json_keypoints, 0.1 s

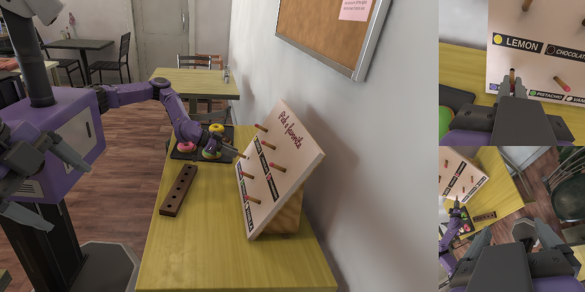R 340 -394 372, 36 31 -88, -20 -89 -40, 94. L 637 179 123, 90 9 -42, 10 -100 0, 12. Camera 594 -702 658, -2 87 -50, 100 5 5
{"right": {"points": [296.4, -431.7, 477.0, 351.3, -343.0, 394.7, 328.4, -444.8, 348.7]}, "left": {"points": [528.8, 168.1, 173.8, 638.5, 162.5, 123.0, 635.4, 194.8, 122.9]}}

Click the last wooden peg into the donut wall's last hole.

{"right": {"points": [296.2, -431.6, 477.0, 351.0, -342.9, 394.7, 328.2, -444.7, 348.7]}, "left": {"points": [541.4, 169.7, 167.6, 650.6, 170.0, 116.8, 648.7, 189.9, 116.8]}}
